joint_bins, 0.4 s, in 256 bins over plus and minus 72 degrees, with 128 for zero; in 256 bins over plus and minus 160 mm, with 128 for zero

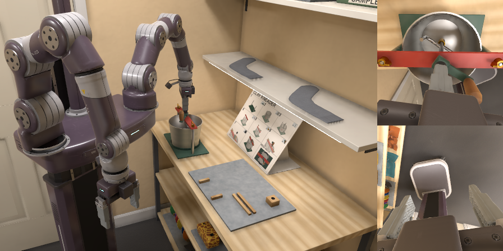R joints -10 4 49 112 0 15 10, 318 -148 258, 0 0 -100, 0 -100 0, 94. L joints 107 38 33 78 0 31 -59, -66 597 217, 0 1 -100, 75 -67 -1, 0. Torso joints 866. Base. Camera 894 -563 882, -56 69 -45, 78 63 1

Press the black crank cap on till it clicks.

129 128 128 128 129 128 126 255 128 122 128 132 128 129 128 0 128 128 128 128
